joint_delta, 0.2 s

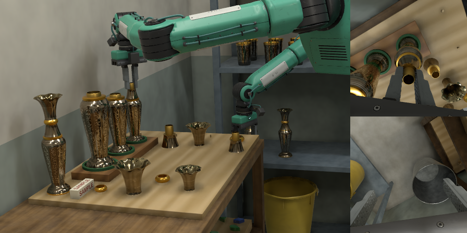R joints 64 27 -105 82 -112 62 -116, 561 -127 746, 0 0 -100, 0 100 0, 110. L joints 77 47 -74 81 80 -95 -163, 678 351 1059, 0 0 -100, -27 -96 0, 19. Torso joints 739. Base. Camera -692 1599 1394, 67 -71 -24, -74 -67 -6

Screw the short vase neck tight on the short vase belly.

L499500500501500501486481 B500500500
